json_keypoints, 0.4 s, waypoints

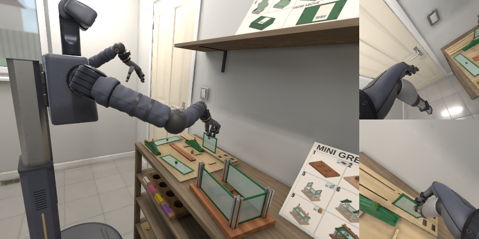R 718 -243 111, 8 0 -100, 99 -8 8, 0, tips 15 38 125, 24 51 126, 6 52 125, -9 40 58, -21 40 54. L 457 259 388, 0 0 -100, -100 0 0, 96, tips 15 12 123, 21 -106 124, 4 -106 125, -13 -107 122, -28 -104 102. Base. Camera -79 -930 484, 60 75 -26, 79 -61 8
{"right": {"points": [708.9, -242.8, 230.5, 708.5, -242.2, 110.1, 728.4, -243.8, 111.7], "thumb": [15.0, 38.4, 124.7], "index": [24.4, 50.7, 125.7], "middle": [5.8, 51.8, 124.6], "ring": [-9.4, 39.6, 58.4], "little": [-21.2, 39.7, 53.7]}, "left": {"points": [456.8, 259.4, 507.9, 398.6, 259.4, 388.0, 514.6, 259.4, 387.8], "thumb": [15.1, 12.0, 123.1], "index": [21.1, -105.7, 124.2], "middle": [4.0, -106.2, 125.3], "ring": [-12.5, -106.9, 121.5], "little": [-28.1, -104.4, 102.2]}, "base": [0.0, 0.0, 0.000]}

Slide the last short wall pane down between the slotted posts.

{"right": {"points": [673.1, -282.3, 278.1, 672.8, -282.0, 157.6, 692.6, -279.5, 159.3], "thumb": [17.2, 57.7, 117.5], "index": [21.9, 42.8, 123.1], "middle": [5.5, 46.3, 121.7], "ring": [-10.4, 41.3, 56.6], "little": [-21.3, 40.9, 51.2]}, "left": {"points": [456.2, 259.2, 508.3, 398.1, 259.2, 388.4, 514.1, 259.3, 388.3]}}
